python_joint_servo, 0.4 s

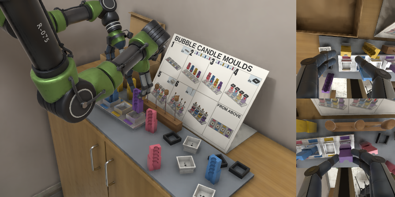R joints -4 9 95 39 -95 106, 528 -120 138, 0 0 -100, -8 -100 0, 26, tips 0 -22 145, 12 21 146, -12 21 147. L joints -7 30 64 40 -95 90, 630 86 133, 0 0 -100, -17 -99 0, 45, tips 0 32 145, 12 -31 147, -12 -31 147. Torso joints 837. Base. Camera -137 -716 678, 65 54 -54, 65 -76 3
right.servo_j([-0.070, 0.166, 1.652, 0.688, -1.666, 1.844])
right.gripper.move(0.026)
right.move_thumb(0.000, -0.022, 0.145)
right.move_index(0.012, 0.021, 0.146)
right.move_middle(-0.012, 0.021, 0.147)
left.servo_j([-0.115, 0.516, 1.125, 0.701, -1.657, 1.574])
left.gripper.move(0.045)
left.move_thumb(0.000, 0.032, 0.145)
left.move_index(0.012, -0.031, 0.147)
left.move_middle(-0.012, -0.031, 0.147)
torso.move(0.837)
base.move(0.000, 0.000, 0.000)

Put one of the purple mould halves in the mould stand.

right.servo_j([-0.076, 0.165, 1.632, 0.679, -1.654, 1.817])
right.gripper.move(0.011)
right.move_thumb(0.000, -0.013, 0.142)
right.move_index(0.012, 0.014, 0.144)
right.move_middle(-0.012, 0.013, 0.144)
left.servo_j([-0.116, 0.520, 1.078, 0.699, -1.619, 1.555])
left.gripper.move(0.040)
left.move_thumb(0.000, 0.028, 0.145)
left.move_index(0.012, -0.028, 0.146)
left.move_middle(-0.012, -0.028, 0.146)
